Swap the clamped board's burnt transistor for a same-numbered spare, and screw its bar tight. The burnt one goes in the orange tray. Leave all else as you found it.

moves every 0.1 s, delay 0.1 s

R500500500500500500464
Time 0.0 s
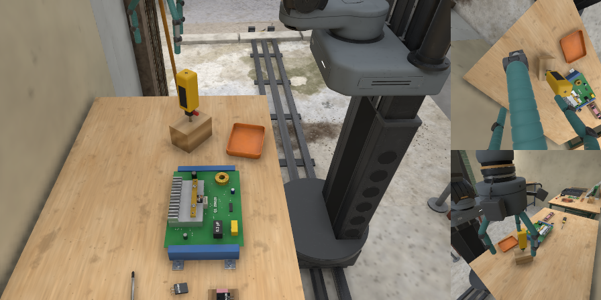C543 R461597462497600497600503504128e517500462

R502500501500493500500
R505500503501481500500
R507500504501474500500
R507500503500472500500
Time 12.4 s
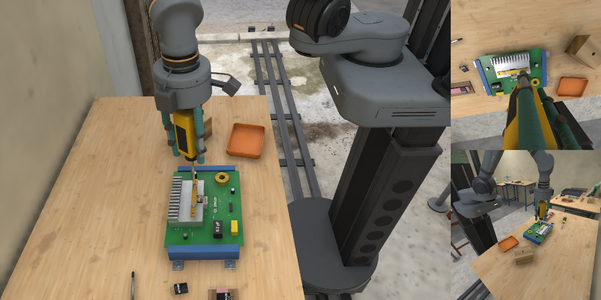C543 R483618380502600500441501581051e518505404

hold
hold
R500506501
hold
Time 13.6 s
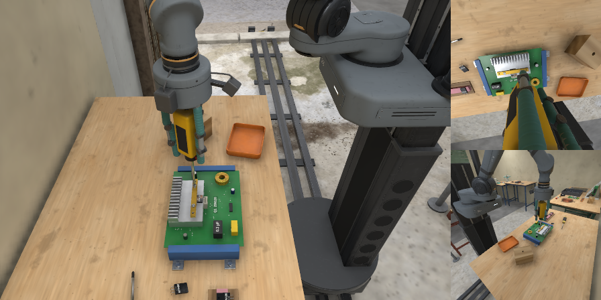C543 R483618380502600500441501581051e518505404

hold
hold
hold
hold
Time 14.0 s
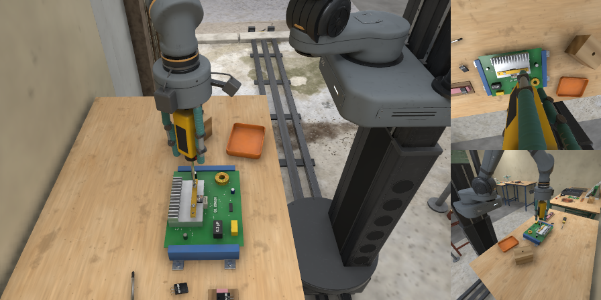C543 R483618380502600500441501581051e518505404

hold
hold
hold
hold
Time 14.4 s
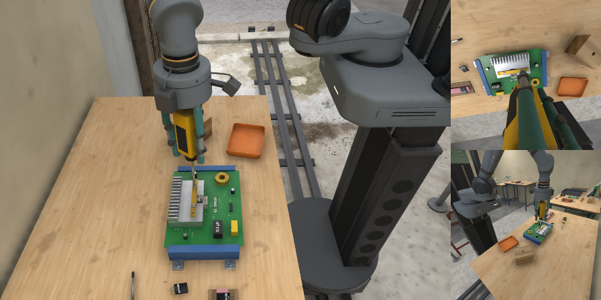C543 R483618380502600500441501581051e518505404

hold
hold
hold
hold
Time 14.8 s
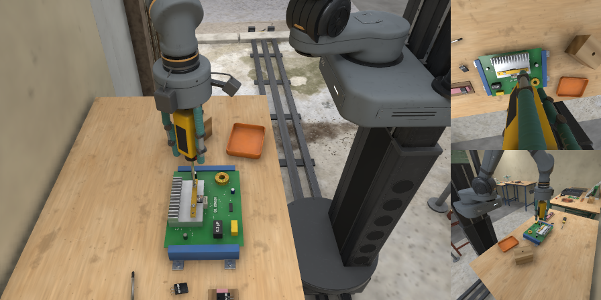C543 R483618380502600500441501581051e518505404

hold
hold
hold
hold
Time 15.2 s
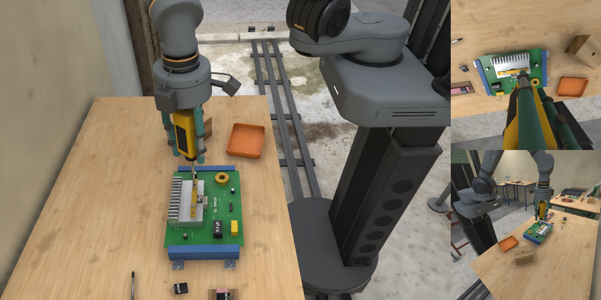C543 R483618380502600500441501581051e518505404

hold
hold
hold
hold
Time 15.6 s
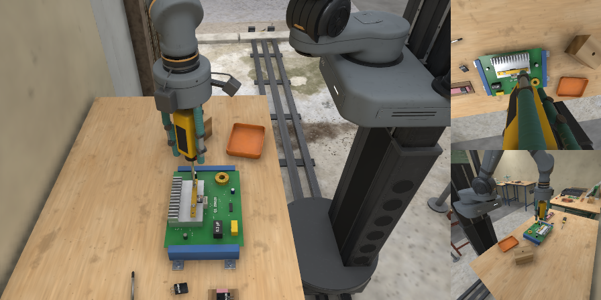C543 R483618380502600500441501581051e518505404

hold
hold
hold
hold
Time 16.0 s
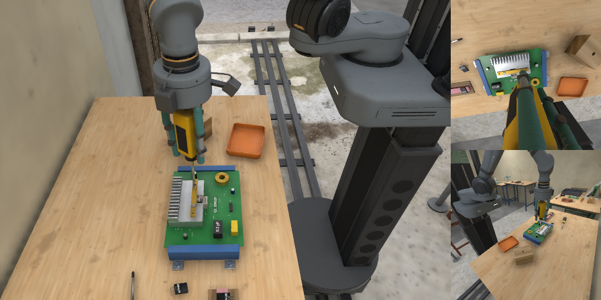C543 R483618380502600500441501581051e518505404

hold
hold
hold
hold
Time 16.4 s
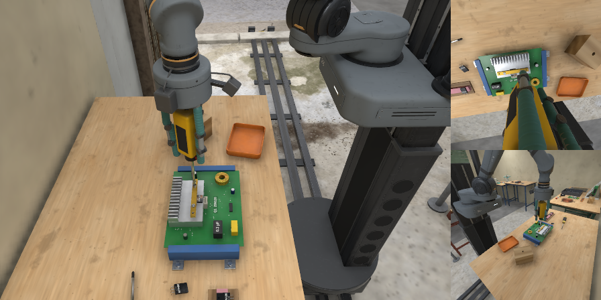C543 R483618380502600500441501581051e518505404

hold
R500498500
R500491498
R500490488
